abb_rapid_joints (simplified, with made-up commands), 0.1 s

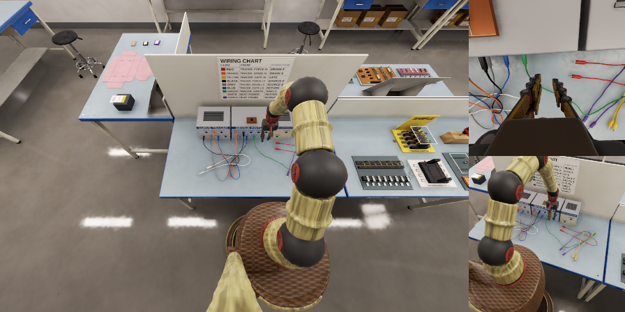R joints 2 39 36 73 1 30 -3, 658 -21 123, 1 1 -100, -1 -100 -1, 26. Torso joints 413. Base. Head 0 63. Camera 41 193 1084, 45 0 -89, 0 -100 0
MoveAbsJ [2.4,39.4,35.9,73.3,1.2,30.4,-2.8], v10, fine, tool0;
g_MoveTo 25.9;
Set_torso [413.3];
Set_base [0.0,0.0,0.0];
Set_head [-0.1,63.2];

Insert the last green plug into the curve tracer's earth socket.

MoveAbsJ [7.1,40.9,35.2,71.8,0.1,31.5,-4.7], v400, fine, tool0;
Set_base [0.1,0.0,0.0];
